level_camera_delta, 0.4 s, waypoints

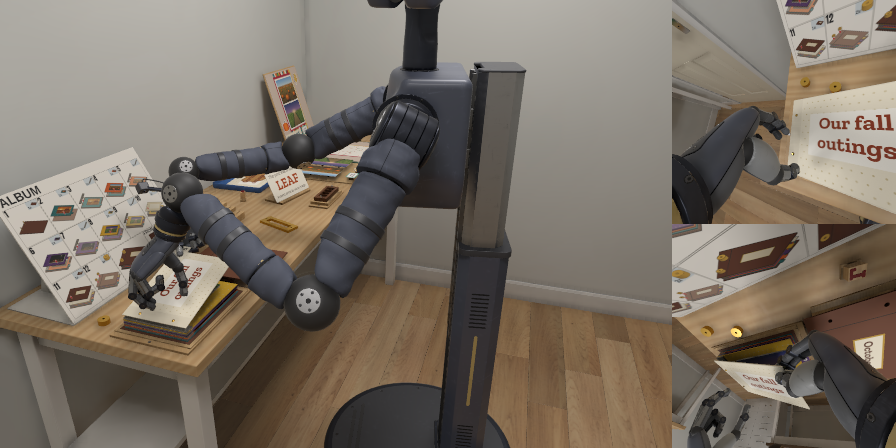R -361 545 1081, 17 22 -96, 0 97 23, 0, tips 14 40 123, 23 52 125, 6 50 125, -10 43 56, -22 42 51. L -337 541 894, 23 97 6, 93 -24 27, 48, tips 15 -15 125, 23 -78 126, 6 -79 125, -10 -40 66, -21 -39 60. Base. Camera 1436, 0 40 92, 100 1 0

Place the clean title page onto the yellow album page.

R501507501500500500501t499534480i498488495m499480487r500500500l500500500 L498521509501502498501t500500500i501500500m500500500r500500500l500500500 B500500500
